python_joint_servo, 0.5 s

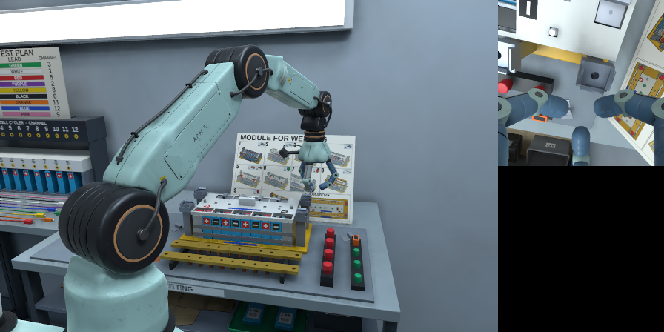R joints 23 44 61 2 67 -6, 572 -249 150, -1 -2 -100, 95 -30 0, 28, tips 0 -22 133, 19 11 133, -19 11 133. Torso joints 272. Base. Camera -449 -319 526, 93 24 -28, 25 -97 -3
arm.servo_j([0.398, 0.766, 1.072, 0.035, 1.175, -0.103])
arm.gripper.move(0.028)
arm.move_thumb(0.000, -0.022, 0.133)
arm.move_index(0.019, 0.011, 0.133)
arm.move_middle(-0.019, 0.011, 0.133)
torso.move(0.272)
base.move(0.000, 0.000, 0.000)

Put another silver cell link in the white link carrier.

arm.servo_j([0.532, 0.946, 0.866, 0.066, 1.217, 0.514])
arm.move_thumb(0.000, -0.021, 0.133)
